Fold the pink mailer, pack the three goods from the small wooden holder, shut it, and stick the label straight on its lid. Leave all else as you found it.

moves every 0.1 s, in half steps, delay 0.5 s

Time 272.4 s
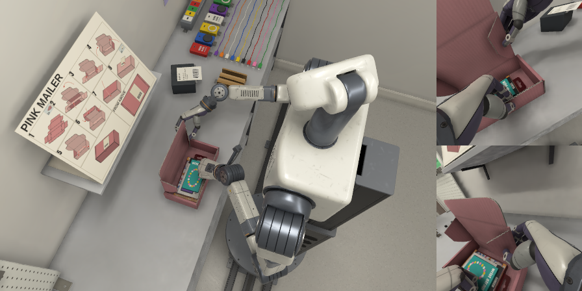C565 R469807396487562423401496514012t516540620i521565623m504569624r487572622l473574609e580772426 L493828370507598520592501461000t515459624i520447625m504448625r487449621l473449609e540780272

R492502493498504499500
R491502492t502513495i500487496m500496500r500497500l500497500
R492502493500502500500t502511496i500488497m500497500
Rt502509497i500489497l500497500
Rt501507498i500492498r500498500
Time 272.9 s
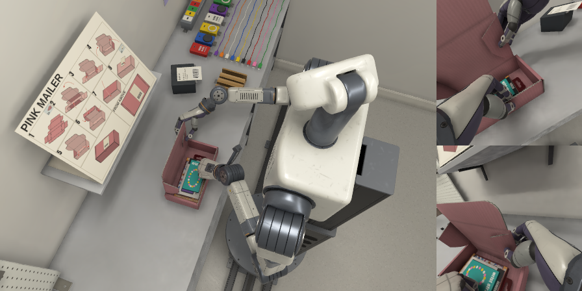C565 R467807394484562424402496518002t515543620i520559623m505560623r487561622l473563609e580773424 L493828370507598520592501461000t515459624i520447625m504448624r488449621l473449609e540780272

Rt501502500i500495499m500499500
Rt500499501i501497499
Rt500496502i501499500m500501501
Rt500496501i500501500
Rt500497501m500502501
Rt501500500m500501501r500498500l500498500
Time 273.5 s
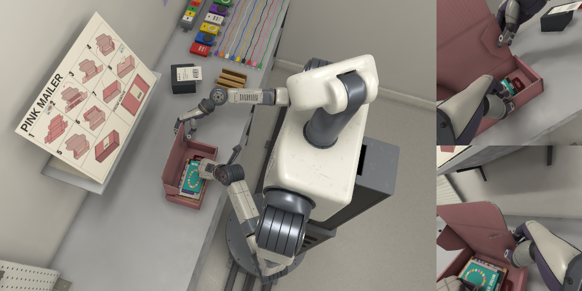C565 R466806394482562424402496519002t515541621i520558624m505559623r487558622l473559609e580773423 L493828370507598520592501461000t516459624i520447625m504448624r488449621l473449609e540780272

Rt501501500r500499500
Rt501501500
R500502500
R503502500500498500500t500501500r500500499l500501500
R506502500t500498500i500502500m500502500r500502500l500504500
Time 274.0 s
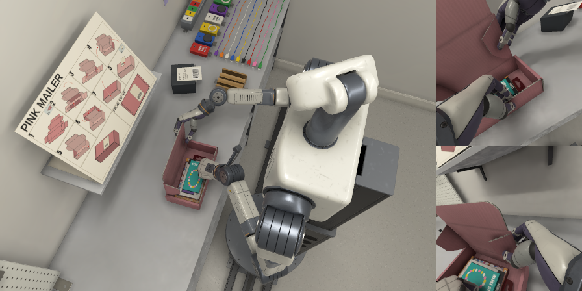C565 R466807393483562424402496519011t514534624i521559625m505560625r487557622l473559609e580773423 L493828370507598520592501461000t516459624i520447625m504448624r488449621l473449609e540780272

R508504499498496499500t500496500i500504500m500504500r500504500l500506500
R508502499498496499500t500499500i500501500m500502500r500501500l500502500
R509502502t500498500i500502500m500502500r500502500l500502500
R509502505501496498500t501490500i500509500m500509500r500515500l500510500
R509502508503496500500t502489500i500512500m500510500r500516499l500510500
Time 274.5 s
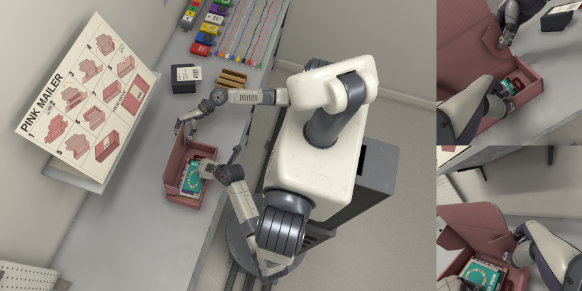C565 R466806393483562424402496518012t514533624i521560625m504560625r487558622l473558609e580773423 L493828370507598520592501461000t516459624i520447625m504448624r488449621l473449609e540780272

R509502511503496500500t502487500i500513500m500511500r501512498l500513500
R508500512503496500500t502491499i500506500m500505500r501503499
R510500516504496498500t501491499i500503500m500505500r501502500l499508500
R509500521506496500500t500498500
R508500531510496498500t499498501i500503501m500505500r500504500l500506500
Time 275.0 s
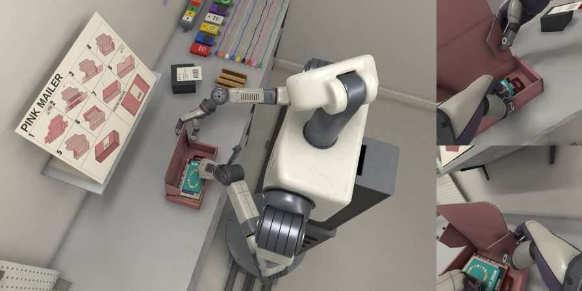C565 R469807393486563423401497516030t514525624i521569625m504569625r487570623l473568610e581772425 L493828370507598521592501461000t516459624i520447625m504448624r488449621l473449609e540780272

R506500545513496498500t499500501
R503498551515496498500t500499500i500503500m500503500r500504500l500504499
R502500544511496499500t500499500
R499500528508496499500l500501500
R498500517
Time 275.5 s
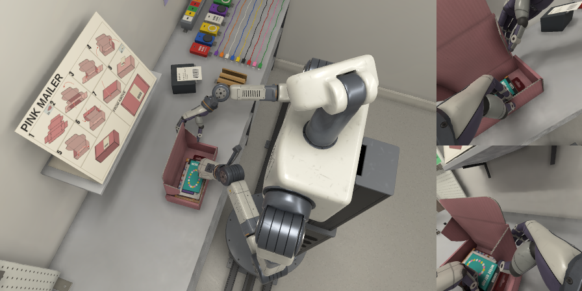C565 R471807397488565425401496512051t516512624i521578625m504579625r488579622l472580610e582771428 L493828370507598521592501461000t516459624i520447625m504448624r488450621l473449609e540780272

R498500509503500500500
hold
hold
R497502500
hold
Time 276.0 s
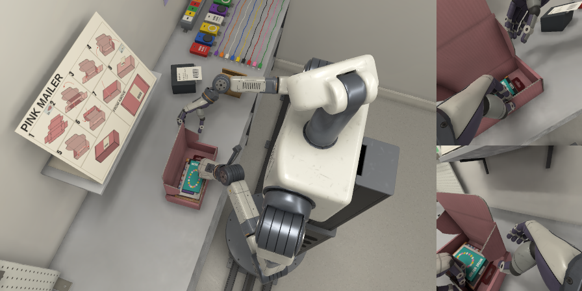C565 R472807406491572431400496509056t515511624i521582625m504582625r488583622l473585609e582768433 L493828370507598520592501461000t516459624i520447625m504448624r488450621l473449609e540780272

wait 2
R499470504513500498500t500503500i500498500m500499500r500498500l500498500 L501508498
R499440507527498497500t500509500i500496500m500497500r500496500l500496500 L501502498t503473487i500516493m501506497r500502499l500501500
R499416507537498497500t500505500i500497500m500498500r500497500 L503500500t501491497i500506498m500502499r500501500
R500418503537498497500t501514498i500492499m500495499r500496500l500496500 L503498500t500501500i499499500m500499500r500499500l500499500
R498420496535502499500t500503500i500498500m500498500 L504480501t499503500i498497500m500497500r500497500l500496500
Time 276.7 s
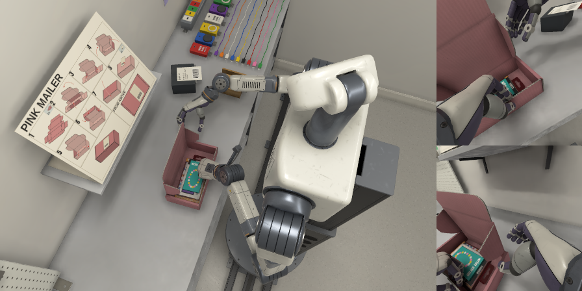C565 R472807406491573432400496509056t515511624i521582625m504582625r488583622l473585609e582768433 L493828370507598521592501461000t516459624i520447625m504448624r488450621l473449609e540780272

R495424485534506500500t501511498i500494499m500496499r500495500l500496500e475498505 L502460501t499500500i499500500m500500499r500499500l500498500
R491434474531510504500t500499500i500499500m499500500e470512489 L500446500t500501500i499499500m500499500r500498500l500497500
R489442464527512505500t500508499i500495500m500497500r500495500l500495500 L498448496t500505499i499495499m500494500r500492500l500493500
R486448461524514505500t499496501i500498501m500496501l500497500 L498458487501498498500t500518500i500482499m500484500r500480500l500481500
R486450461523514507500t499498501i500497500r500497500l500497500 L494468479504496498500t499505501i501495500m500494501r500493500l500493500e486496477
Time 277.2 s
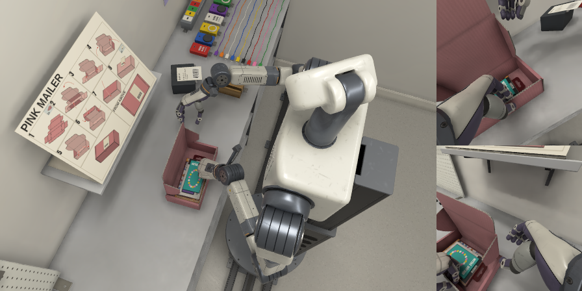C565 R472791408493588452400496508038t516523624i521575625m504578625r488578622l473579609e581763441 L493827370508598519592500461001t516462624i521445626m504446625r487448621l473448609e540780272

R488456468520512504500i500501500m500498500 L494482468504494498500t499512500i501489500m500488500r500488500l499486500e485494463
R491468474516510503500t500505499i500497499 L492490461506494500500t500505500i501496500m500494500r500495500l500493500
R493480483509506502500t500499500i500501500m500499500 L491496458507492498500t500514500i500486500m500485500r500488500l500487500
R498492490506502502500t500503500i500498500m500498500 L491498455508492497500t500503500i500497500m500497501r500497500l500497500
Rt501506499i500497500m500497499 L491500455507492495500t500510500i500490500m500490500r500489500l500490500
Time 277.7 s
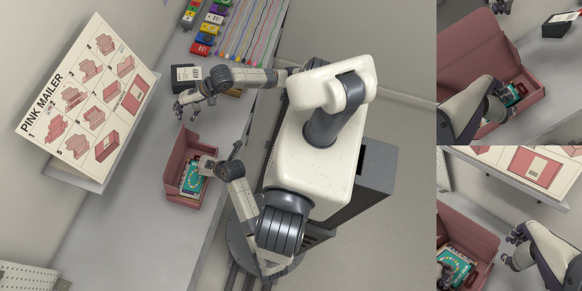C565 R469777402486596474402490516033t515524624i521571625m504573626r488572622l473574609e572767437 L493816368508597521593500462024t515473624i520433625m504435625r487433621l473433609e540780271

Rt500498501i500500501m500498500 L491498455505492497500t500504500i500497500m500497500r500495500l500495500
L491498455507492498500t500510500i500491500m500491500r500490500l500490499
L491498455507492498500t500504500i500497500m501497500r500497500l500497499
R500500500t500498500 L491500452507492498500t500508500i500492500m501492500r500493500l501495500
L490500451507492498500t500505500i500495500m500495500r500496500l500497500
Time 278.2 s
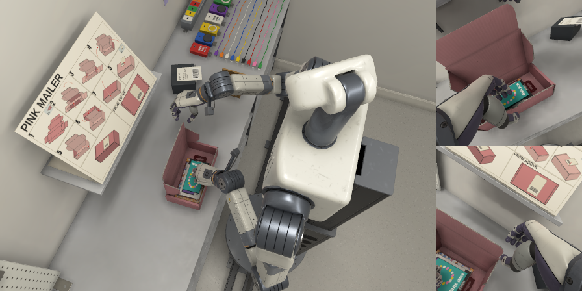C565 R468772398482597483403486520027t515528624i521569625m504571625r488571622l473573609e567768433 L491814359509596526595500468045t515483625i521423626m504423626r487423621l472421610e540778260

L485500447508492497500t500507500i500493500m500493500r500493500l500496499e499476446
L480502440508492497500t500506500i500494500m500494500r500494500l500495498e493472441
L470506428508494497500t500506500i500494500m500494500r500494500l500493497e487464427
L462510416508494497500t500506500i500494500m500494500r500494500l499491496e483454419
R500500500 L452510405511494496500e473442413
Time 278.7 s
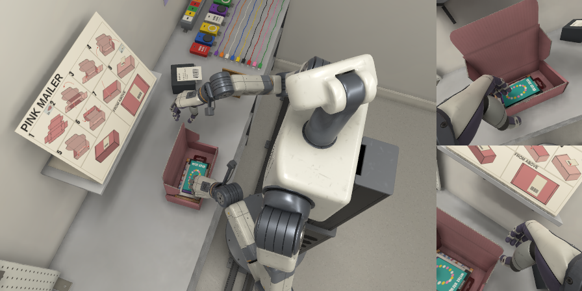C565 R468772398483597483403486519032t515524625i521570626m504570625r488571622l473573609e567768433 L489814348508594532597500474067t515494625i521412626m504412625r487412622l473410609e543774250

L444512409511496496500t500503500m500497500r500497500
L429516454i500499500
L421518508504498498500
L435514541
L463510542
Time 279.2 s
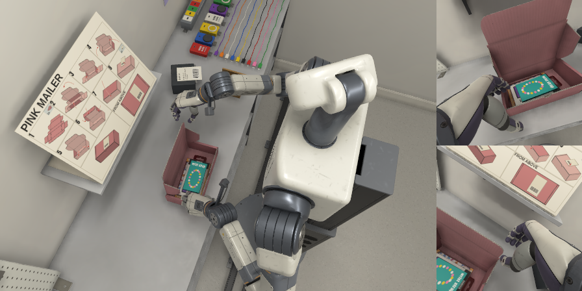C565 R468772398483597483403486519032t515524625i521570626m504570625r488571622l473573609e567768434 L482815331509591539598499479085t515503625i521403626m504403626r487403622l473406607e539765233

L486504528
L497502513
hold
hold
hold
